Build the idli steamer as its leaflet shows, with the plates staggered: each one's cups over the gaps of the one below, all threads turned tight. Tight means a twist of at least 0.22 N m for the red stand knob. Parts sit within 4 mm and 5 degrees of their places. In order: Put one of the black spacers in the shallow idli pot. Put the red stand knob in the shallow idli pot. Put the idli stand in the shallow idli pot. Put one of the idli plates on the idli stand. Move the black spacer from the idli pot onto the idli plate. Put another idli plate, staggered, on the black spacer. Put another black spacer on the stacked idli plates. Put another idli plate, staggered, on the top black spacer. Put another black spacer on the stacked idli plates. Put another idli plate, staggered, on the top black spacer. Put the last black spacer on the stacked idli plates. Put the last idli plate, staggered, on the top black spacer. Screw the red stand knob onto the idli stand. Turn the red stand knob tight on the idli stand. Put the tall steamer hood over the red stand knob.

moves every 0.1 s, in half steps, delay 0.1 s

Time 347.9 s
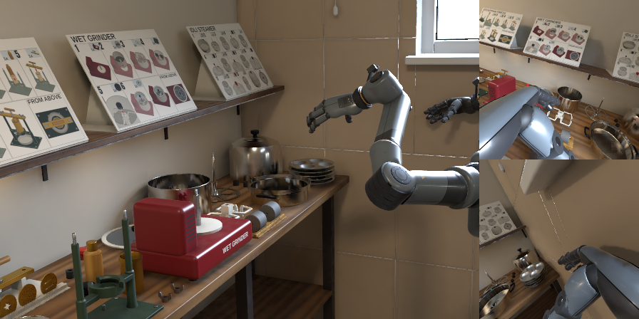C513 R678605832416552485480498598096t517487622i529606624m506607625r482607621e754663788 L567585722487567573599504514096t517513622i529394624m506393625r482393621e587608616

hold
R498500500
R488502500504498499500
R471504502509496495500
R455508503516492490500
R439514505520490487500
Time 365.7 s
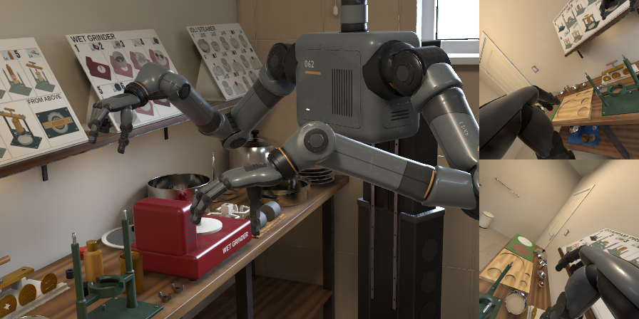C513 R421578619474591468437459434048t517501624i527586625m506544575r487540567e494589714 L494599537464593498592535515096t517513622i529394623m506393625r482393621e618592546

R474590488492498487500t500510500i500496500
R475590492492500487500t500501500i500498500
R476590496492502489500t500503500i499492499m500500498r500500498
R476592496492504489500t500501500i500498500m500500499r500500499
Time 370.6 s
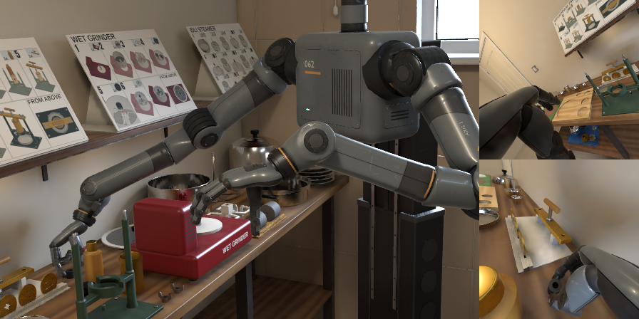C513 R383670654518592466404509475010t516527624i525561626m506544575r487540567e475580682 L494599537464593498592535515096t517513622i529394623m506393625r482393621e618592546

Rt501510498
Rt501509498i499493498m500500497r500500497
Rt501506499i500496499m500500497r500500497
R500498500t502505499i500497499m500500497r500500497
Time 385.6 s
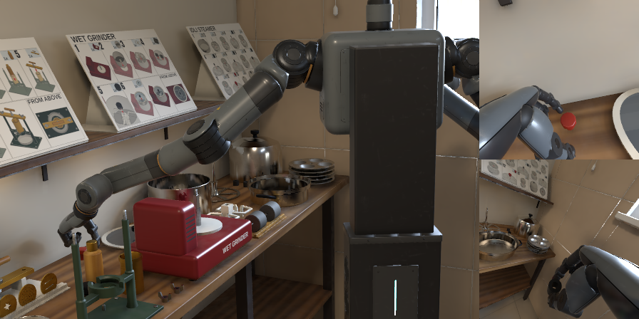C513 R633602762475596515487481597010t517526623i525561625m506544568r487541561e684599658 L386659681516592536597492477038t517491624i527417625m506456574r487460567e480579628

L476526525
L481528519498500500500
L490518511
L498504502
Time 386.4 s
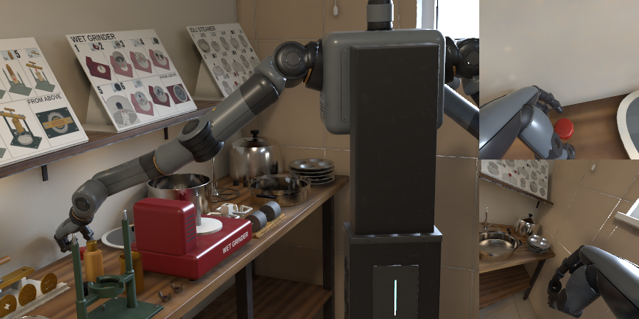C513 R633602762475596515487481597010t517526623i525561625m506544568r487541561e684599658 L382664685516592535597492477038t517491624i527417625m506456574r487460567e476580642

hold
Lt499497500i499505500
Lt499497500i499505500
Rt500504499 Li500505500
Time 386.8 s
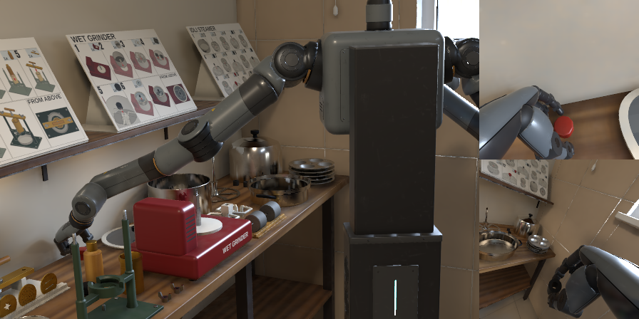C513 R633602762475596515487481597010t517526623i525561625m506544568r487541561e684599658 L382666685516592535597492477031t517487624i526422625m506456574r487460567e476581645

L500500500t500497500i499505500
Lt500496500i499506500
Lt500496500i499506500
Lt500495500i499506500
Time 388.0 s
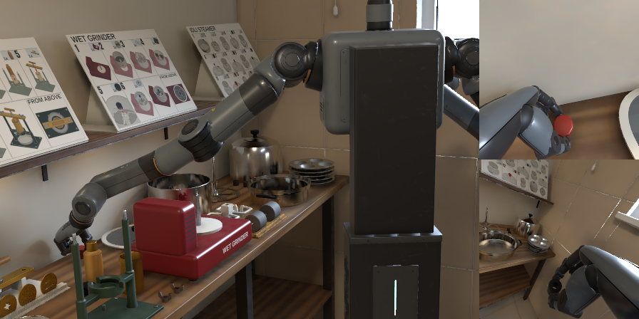C513 R633602762475596515487481597010t517526623i525560625m506544568r487541561e684599658 L382666685516592535597492477015t516478623i525436625m506456572r487460564e476581645

L506474501m500500497
L516460513504502501500t502491499m500500497r500500497
L528450529510504500500
L544456555516506498500t503491498m500500497r500500497
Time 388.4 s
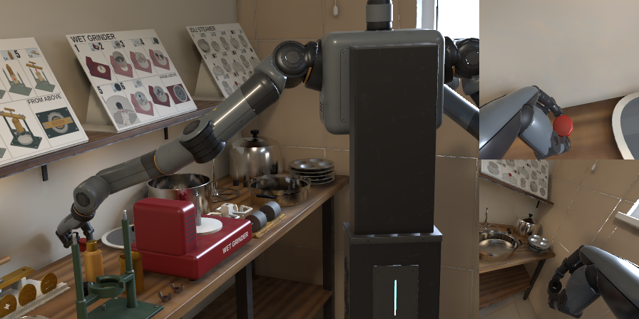C513 R633602762475596515487481597010t517526623i525560625m506544568r487541561e684599658 L384660687516592537597492476015t515477624i525437625m506456568r487460560e477580637

L557470578519508497500
L564478585519510495500e519510479
L568480583519510493500m500500497r500499499e517508482
L575480578518512491500
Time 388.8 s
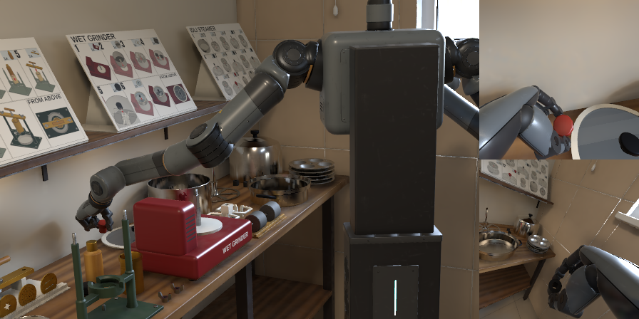C513 R633602762475596515487481597010t517526623i525560625m506544568r487541561e684599658 L397653704521586547595493469015t516478623i525437625m506456566r487460558e482581629

L578478573516512490500
L580476569514512490500m500499499r500499499
L583474567514514490500
L588474562510516487500
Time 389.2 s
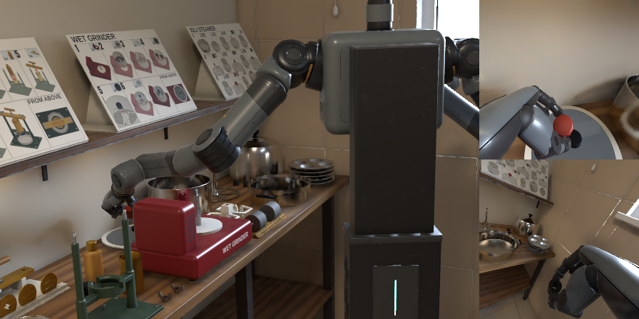C513 R633602762475596515487481597010t517526623i525560625m506544568r487541561e684599658 L415648720532578554591490460015t516478623i525437625m506455563r487459557e486584626

L593476555508516487500
L596480547504518486500
L599482540500520488500
L602486534498522488500
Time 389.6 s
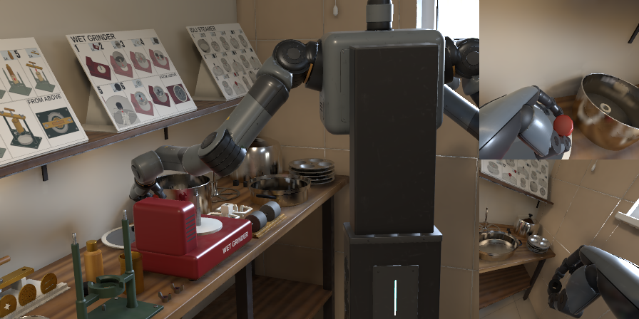C513 R633602762475596515487481597010t517526623i525560625m506544568r487541561e684599658 L436642731545572552584484448015t516478623i525437625m506455563r487458557e490585623

L605492528496522489500
L607498527491526491500
L607498525491528495500
L605496528492528499500
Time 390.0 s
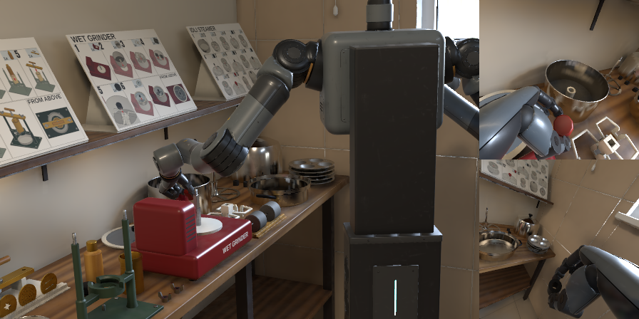C513 R633602762475596515487481597010t517526623i525560625m506544568r487541561e684599658 L460641736559571539572476435015t516478623i525437625m506455563r487458557e491585622

L606494533492530501500e486496514
L605488538493534505500
L605482542497534510500
L602476544500534512500
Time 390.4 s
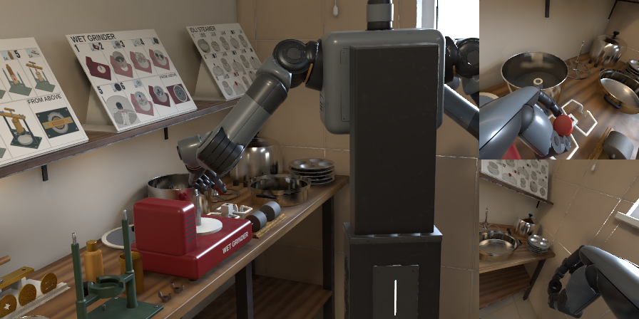C513 R633602762475596515487481597010t517526623i525560625m506544568r487541561e684599658 L484639743563575520556474421015t516478623i525437625m506455563r487458557e488585625

L600470546504536515500
L600464546507536517500
L598456545509536520500
L597450543511536520500
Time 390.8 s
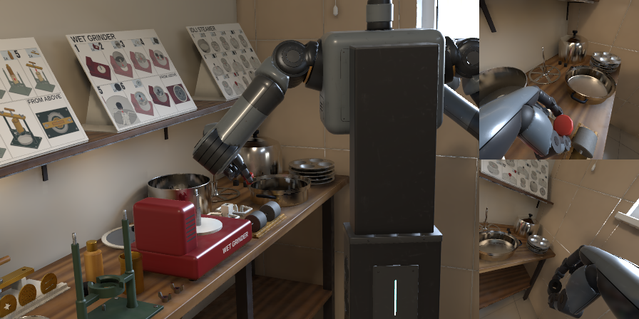C513 R633602762475596515487481597010t517526623i525560625m506544568r487541561e683599658 L506633752557582507536483408015t516478623i525437625m506455563r487458557e485587634

L593446541515534521500
L591440538517532523500
L592434534519532523500
L589430528523532524500
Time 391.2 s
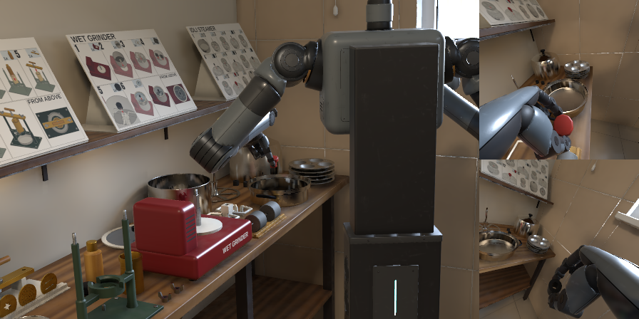C513 R633602762475596515487481597010t517526623i525560625m506544568r487541561e683599658 L526621760543590504513498401015t516478623i525437625m506455563r487458557e482589646

L586430521523530522500
L577432514521526519500
L565438510520522517500
L546456505514516512500
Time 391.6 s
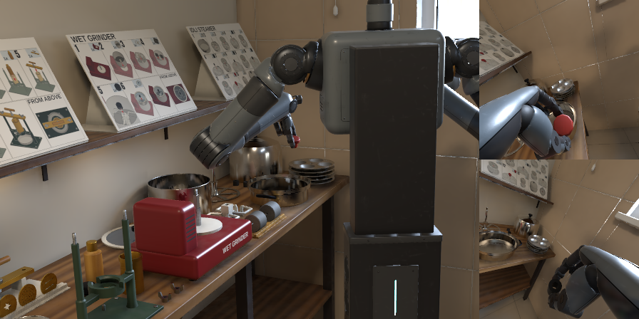C513 R633602762475596515487481597010t517526623i525560625m506544568r487541561e683599658 L543606764529595511490515402015t516478623i525437625m506455563r487458557e481589659

L528474502509510507500
L512488500
L502496500502502500500
hold
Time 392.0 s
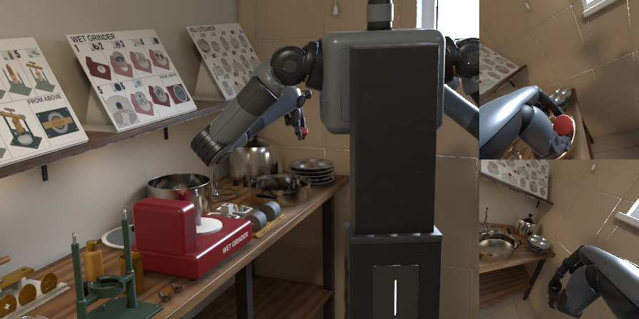C513 R633602762475596515487481597010t517526623i525560625m506544568r487541561e683599658 L548601765525596515483520403015t516478623i525437625m506455563r487458557e481589665

L500500500500500498500
hold
B500500499
B500500496
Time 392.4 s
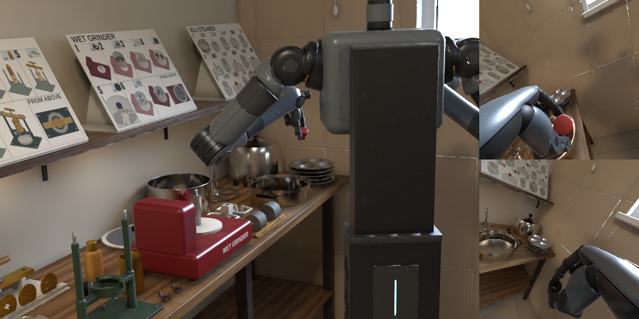C513 R633602762475596515487481597010t517526623i525560625m506544568r487541561e683599658 L548601765526595515483520403015t516478623i525437625m506455563r487458557e481589664

B500500490
B501500481
B501500473
B501500466
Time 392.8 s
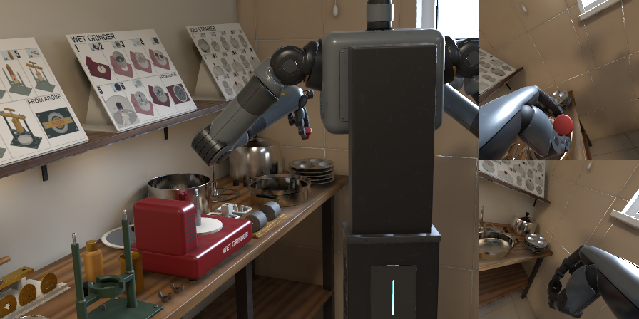C513 R637602760475596516491481598010t517526623i525560625m506544568r487541561e684599655 L553601767526595515480520404015t516478623i525437625m506455563r487458557e482589668

L504500501 B501500461
R502500498 B501500454
B501500448
B502500443
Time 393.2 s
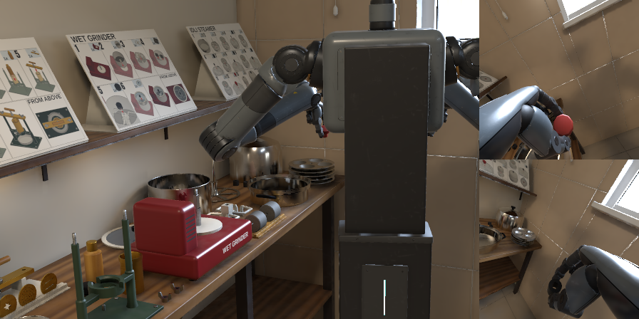C513 R652602754478596519503481598010t517526623i525560625m506544568r487541561e685599644 L570601771528595511468520408015t516478623i525437625m506455563r487458557e486589680

B502500438
R502500500 B502500433
B502500428
B502500425
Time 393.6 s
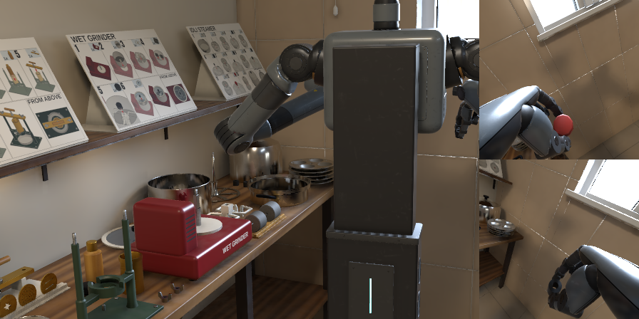C513 R673602740482596523522481596010t517526623i525560625m506544568r487541561e684599627 L595601773529595505450520416015t516478623i525437625m506455563r487458557e495589700

L502498498 B502500422
R500500498 B503500419
B503500417
B502500416
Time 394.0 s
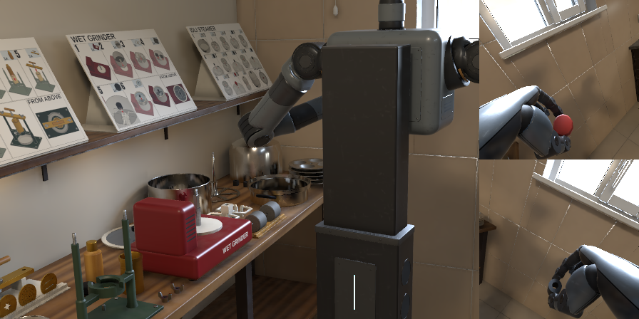C513 R694602718488596527544481588010t517526623i525560625m506544568r487541561e678599606 L626601768530595498432520430015t516478623i525437625m506455563r487458557e512589721

B502500416
B503500416
B503500417
B502500418
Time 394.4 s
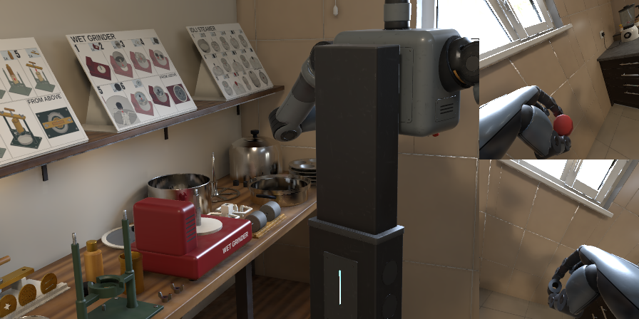C513 R710602690495596529565481574010t517526623i525560625m506544568r487541561e666599585 L657601755528595491416520449015t516478623i525437625m506455563r487458557e534589739

B502500421
B502500424
B502500428
B502500432
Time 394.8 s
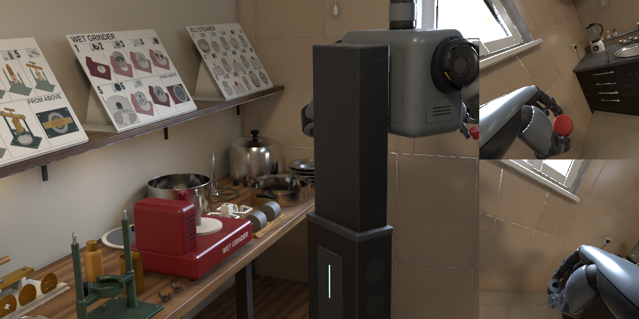C513 R718602661502596529581481556010t517526623i525560625m506544568r487541561e651599569 L682601737525595484407520470015t516478623i525437625m506455563r487458557e559589750

B502500436
L500500502 B502500441
B502500447
L498500502 B502500454
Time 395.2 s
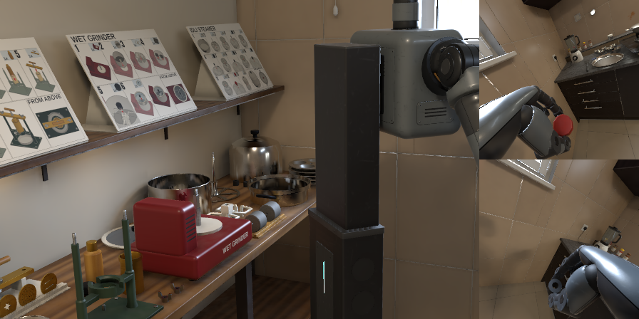C513 R720602636507596529590481540010t517526623i525560625m506544568r487541561e635599559 L699601718522595480403520489015t516478623i525437625m506455563r487458557e581589754

R500498502 B501500461
B501500467
B501500474
B501500481
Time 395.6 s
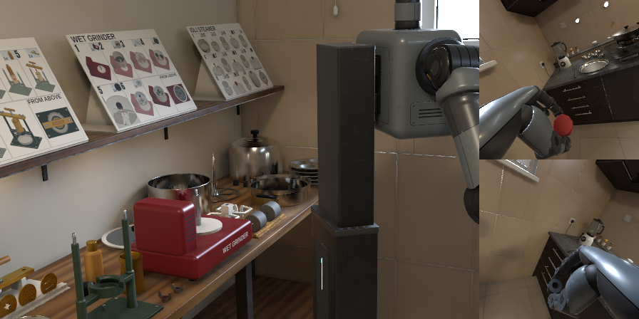C513 R718602622511596528594481529010t517526623i525560625m506544568r487541561e625599555 L707601706520595478402520500015t516478623i525437625m506455563r487458557e595589755

R500500502 L500500502 B500500489
hold
B501500502
B503500507
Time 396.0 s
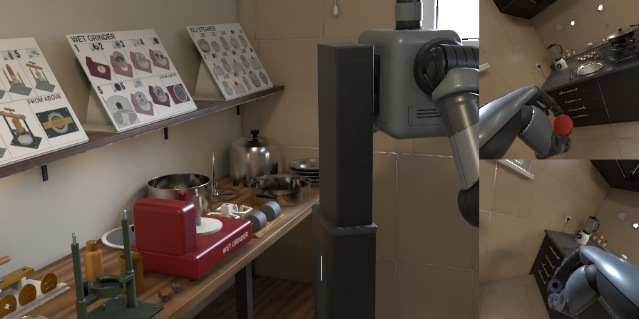C513 R718602618511596527595481526010t517526623i525560625m506544568r487541561e621599553 L709601702519595477402520503015t516478623i525437625m506455563r487458557e600589755

B505500513
B507500519
B509500524
R502500502 L500500502 B510500529
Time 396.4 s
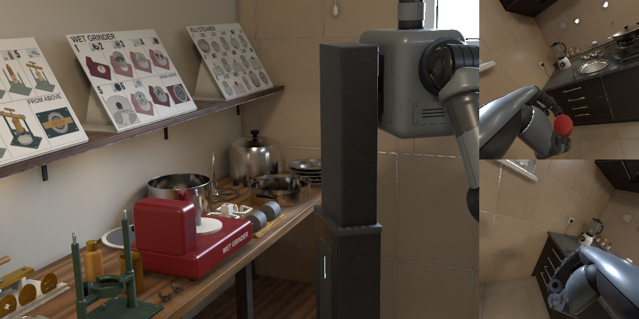C513 R721602624510596528593481530010t517526623i525560625m506544568r487541561e627599555 L709601708520595478402520499015t516478623i525437625m506455563r487458557e598589755

B512501533
R500500502 B514501538
L500500502 B516501541
B518501545
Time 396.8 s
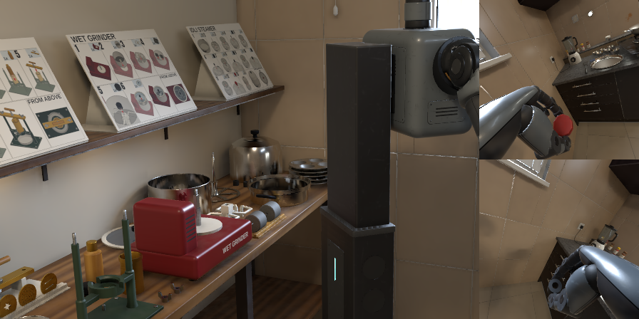C513 R728602640507596529590481540010t517526623i525560625m506544568r487541561e641599560 L706601721522595480403520488015t516478623i525437625m506455563r487458557e592589756

B519501549
R500500502 B520501554
B522501558
L498500502 B524501562
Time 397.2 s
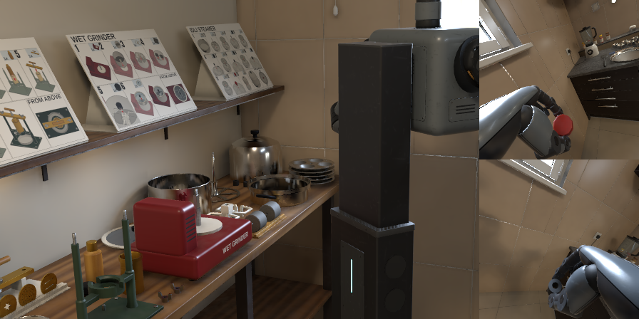C513 R736602663503596529582481554010t517526623i525560625m506544568r487541561e661599570 L702601740525595484406520473015t516478623i525437625m506455563r487458557e583589757

B525502565
B526502569
R500500502 B527502571
B528502572
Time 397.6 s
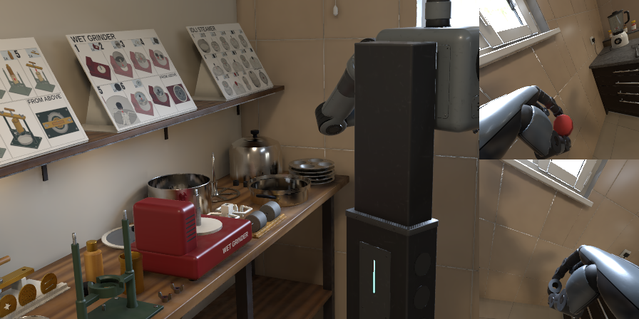C513 R740602695496596529569481570010t517526623i525560625m506544568r487541561e686599588 L691601763528595489413520454015t516478623i525437625m506455563r487458557e571589755

B529502575
B530502578
B530503581
L498500502 B531503583
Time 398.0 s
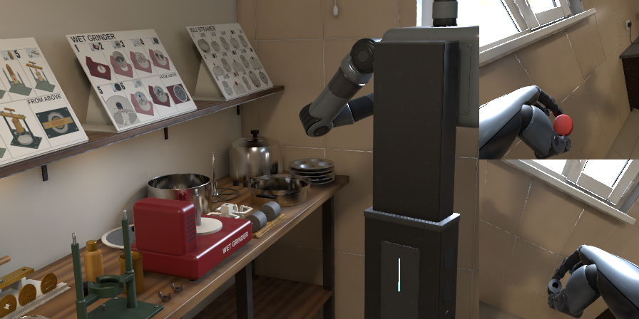C513 R737602731490596528551481584010t517526623i525560625m506544568r487541561e709599614 L673601786530595496426520435015t516478623i525437625m506455563r487458557e559589751

B532503582
B532503582
B532503584
B532503584
